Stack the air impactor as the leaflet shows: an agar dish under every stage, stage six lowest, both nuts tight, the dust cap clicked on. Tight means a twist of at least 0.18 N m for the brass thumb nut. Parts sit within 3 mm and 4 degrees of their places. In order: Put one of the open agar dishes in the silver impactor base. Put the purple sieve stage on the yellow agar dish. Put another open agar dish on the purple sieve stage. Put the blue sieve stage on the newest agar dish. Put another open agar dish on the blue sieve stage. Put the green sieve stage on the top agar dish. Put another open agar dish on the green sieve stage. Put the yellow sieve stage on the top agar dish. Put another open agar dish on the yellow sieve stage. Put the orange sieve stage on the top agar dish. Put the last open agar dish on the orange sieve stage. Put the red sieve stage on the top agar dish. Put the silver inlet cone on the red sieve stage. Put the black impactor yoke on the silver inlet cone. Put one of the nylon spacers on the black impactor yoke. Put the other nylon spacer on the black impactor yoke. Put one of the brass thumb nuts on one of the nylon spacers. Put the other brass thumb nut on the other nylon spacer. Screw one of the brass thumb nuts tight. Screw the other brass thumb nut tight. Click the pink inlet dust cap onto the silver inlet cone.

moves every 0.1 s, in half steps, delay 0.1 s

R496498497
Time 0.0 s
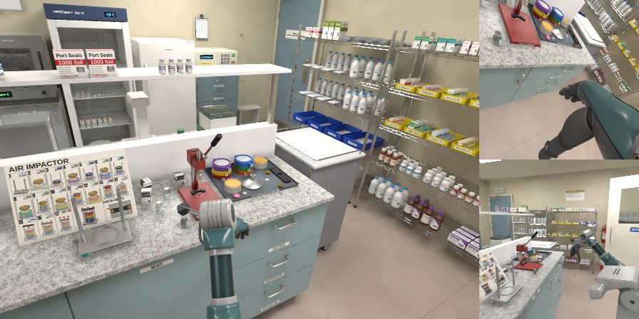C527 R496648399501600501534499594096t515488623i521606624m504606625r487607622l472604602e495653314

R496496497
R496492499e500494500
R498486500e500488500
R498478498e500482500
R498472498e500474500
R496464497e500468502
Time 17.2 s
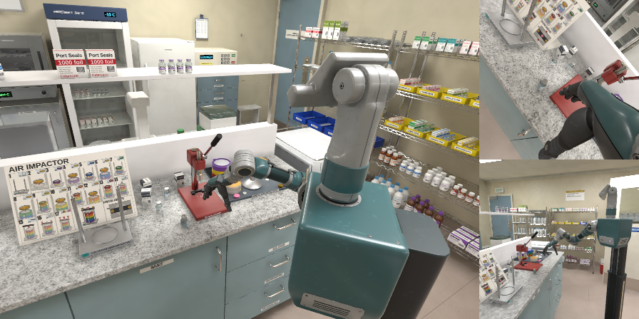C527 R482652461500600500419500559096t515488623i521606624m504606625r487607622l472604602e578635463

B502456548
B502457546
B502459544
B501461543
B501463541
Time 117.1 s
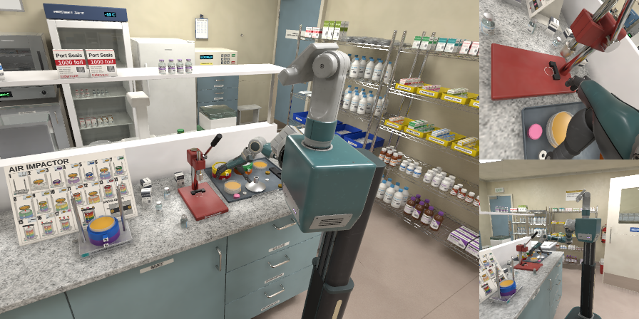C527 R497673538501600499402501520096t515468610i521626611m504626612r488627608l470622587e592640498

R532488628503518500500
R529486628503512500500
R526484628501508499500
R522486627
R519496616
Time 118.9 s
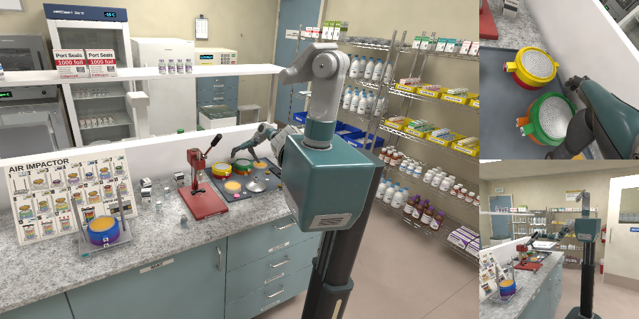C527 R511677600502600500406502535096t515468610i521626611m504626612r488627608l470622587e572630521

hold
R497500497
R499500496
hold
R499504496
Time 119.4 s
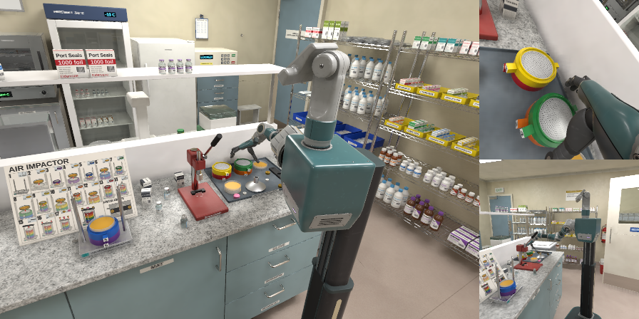C527 R510677600501600500406502535096t515468610i521626611m504626612r488627608l470622587e572630521

R500514494
R500526494500498500500
R500536497
R500536497
R499524496
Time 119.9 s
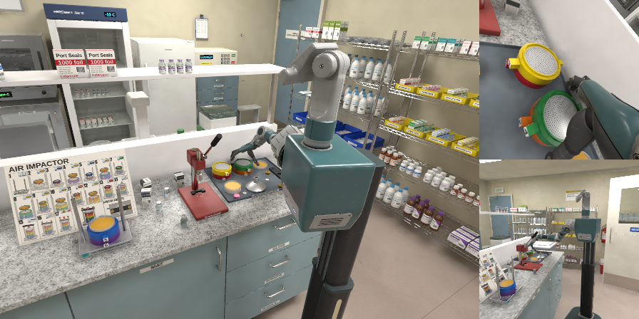C527 R510683599501600499406502534096t515468610i521626611m504626612r488627608l470622587e571632520

R499512496
hold
hold
hold
Rt502503504i501498502m500499502r498499502
Rt503509506i501496502m499498502r498495503
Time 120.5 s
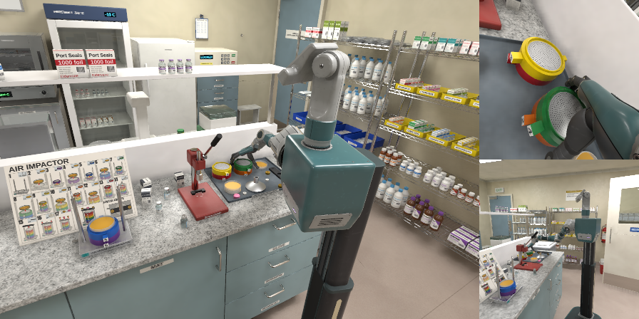C527 R510686599501600500406501534096t515468610i521626611m504626612r488627608l470622587e570634520

Rt503508506i502495503m499496502r497495503
Rt503508505i503495503m498498502r497495503
Rt503511506i503495503m498495502r497495502
Rt501511506i503495503m500495502r497495502
Rt499512505i503495502m502495502r497495502
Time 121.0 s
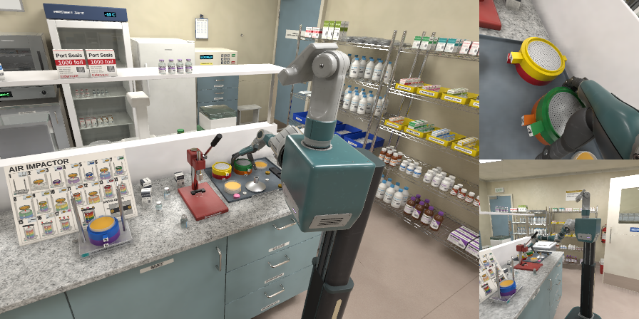C527 R510686599501600500406501534096t519481620i525619615m502621615r483619613l470622587e570634520

Rt495512504i503495502m502495501r497495502
Rt492513503i502495502m501495501r498495502
Rt493513503i502495502r498495502
Rt493513502i502495502m501495501r499495502
Rt493514502i502495502r499495502
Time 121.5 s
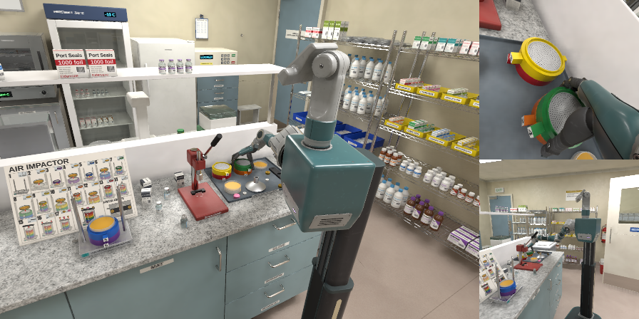C527 R510686599501600500406501534096t512494625i529613618m504617616r481614615l469622587e570633520

Rt493513502i502495502r498495502
Rm500496501
Rt499510502i500495502
Rt502510502i499496501m500495501r499494502
hold
R500498497
R500496497
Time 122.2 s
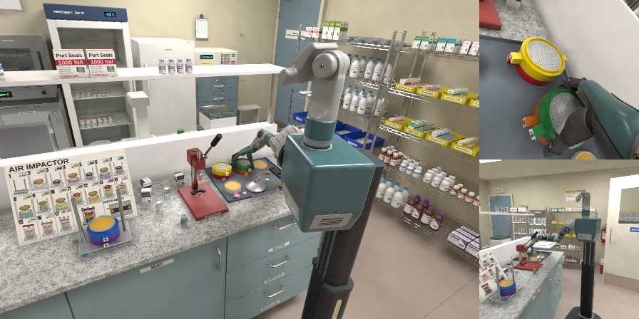C527 R510686599501600500406501534096t509496625i532610619m504617616r480613615l469622588e570633520

R499494496
R499490496
R500490497
R500486497
R499480496
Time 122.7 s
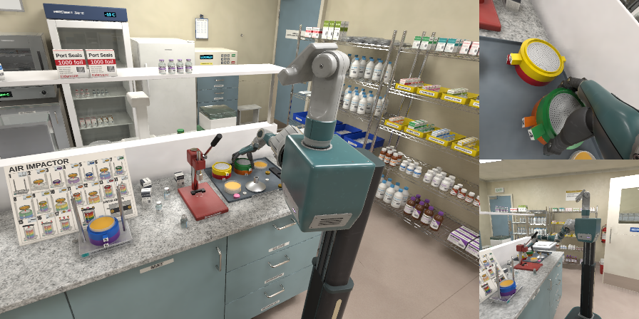C527 R510685599502600500406502534096t510497625i532609619m504617616r480612616l469622588e570633520

R499478496
R497478497
R497482497
R497488497
hold
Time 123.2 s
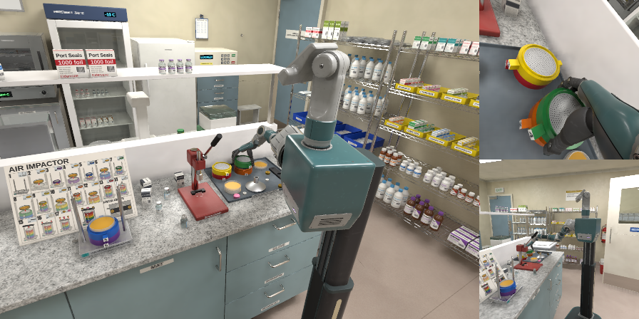C527 R510680599501600500406501534096t510497625i532609619m504617616r480612616l469622588e571632521

hold
hold
R498486493500498500500
R497472483500496500500
R495464453500492500500
R493462424500484500500
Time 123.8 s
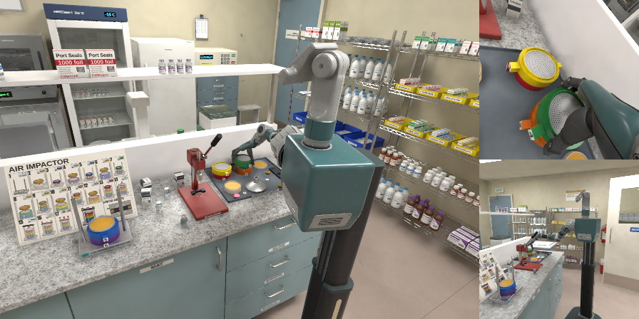C527 R510678598501600499406502533096t510497625i532609619m504617616r480612616l469622588e572631520

R490468393500478500500
R485476374500474500500
R482486366500472500500
R480494366497470500500e538512461
R473498365497472500500
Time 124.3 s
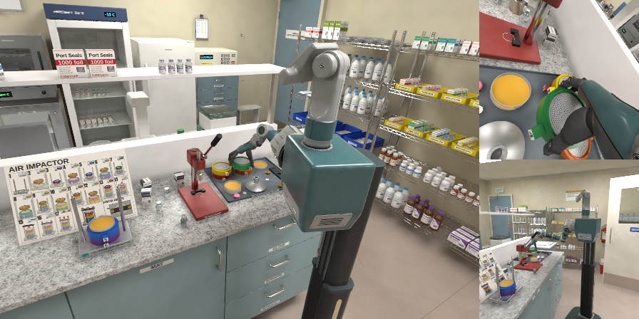C527 R507671571502600501401502514096t510497625i532609619m504617616r479612616l469622588e585635510

R466500366497474500500
R460500369500474500500
R453502371499474501500
R446504372497476500500
R439506376497478500500
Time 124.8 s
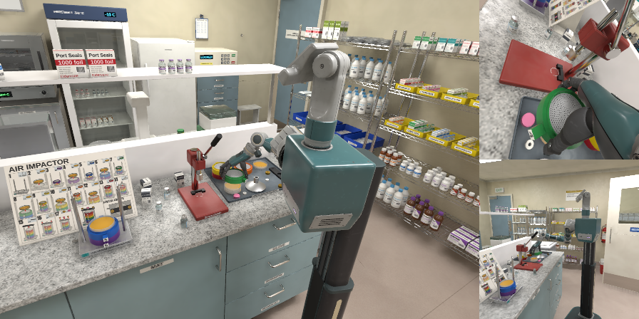C527 R497671533502600501401502487096t510497625i532609619m504617616r479612616l469622588e590639501

R433506382500482500500
R429504384500486500500
R422502385499490501500
R416502391499494501500
R412500395500500500500
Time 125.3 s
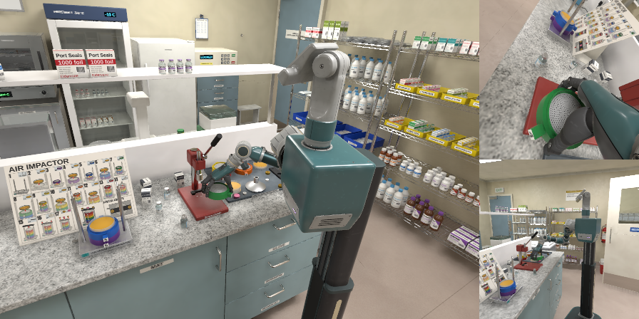C527 R481673505502600501403502475096t510497625i532609619m504617616r479612616l469622588e581644505

R409496398500504500500e391538514
R405494402499508501500e380540503
R402494405499510501500e374538492
R401492407501514501500e370536476
R402490405501516501500e368534458
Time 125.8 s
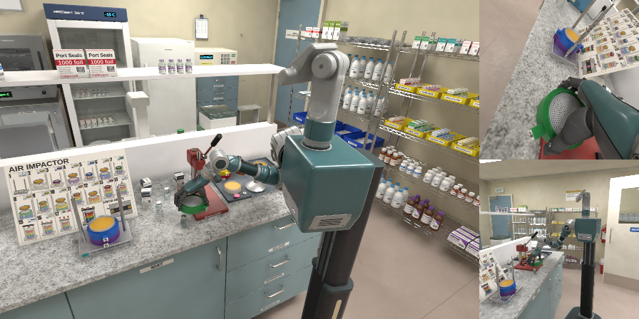C527 R453672477502600501402503480096t510497625i532609619m504617616r479612616l469622588e544655506

R405486402499518501500
R408484402499520501500
R409480401500522503500
R412478401500524503500
R414476399501526501500
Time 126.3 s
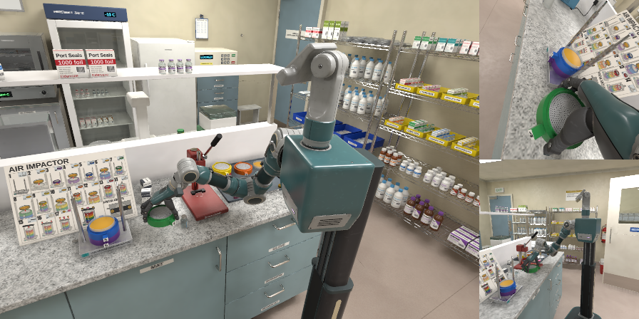C527 R430669455502600500400502497096t510497625i532609619m504617616r479612616l469622588e517660491

R415476398501528501500
R414474402500528503500
R410474412500528503500
R407476438501528501500e414442433
R408482469501524501500e420432467
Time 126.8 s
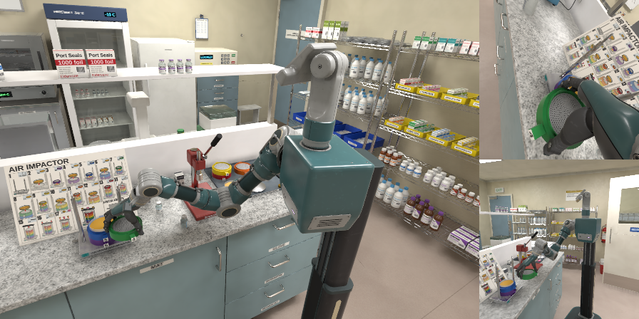C527 R406664429502600500403502523096t510497625i532609619m504617616r479612616l469622588e490655463

R414490522499518501500e442444499
R425498563499510501500e463460517
R439506583499504501500e479472530
R453512583
R467518568
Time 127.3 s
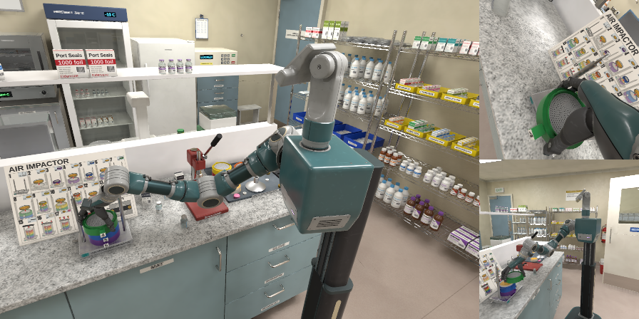C527 R384662436502600500407502536096t510497625i532609619m504617616r479612616l469622588e476642462

R475522551
R485520530t499508502
R495516514t497508501
R503508503t496509501
Rt495510501
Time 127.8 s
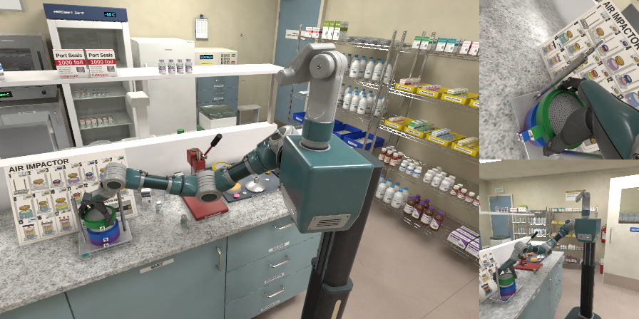C527 R377667447502600499407502536096t509497625i532609619m504617616r479612616l469622588e476640467

Rt497509501i499498501
Rt499509502
hold
hold
R506498500
